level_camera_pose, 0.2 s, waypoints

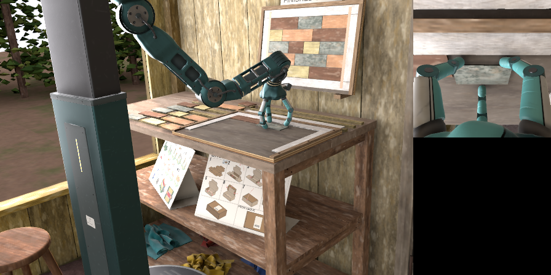R 222 424 1521, 0 100 0, 19 0 -98, 76, tips 0 -47 152, 40 23 152, -40 23 152. Base. Camera 452, -2 29 96, 100 8 0
R555606630500600500519500402076t500500500i500500500m500500500 B500500500

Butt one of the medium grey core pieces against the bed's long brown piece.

R556606630502600501519501402076
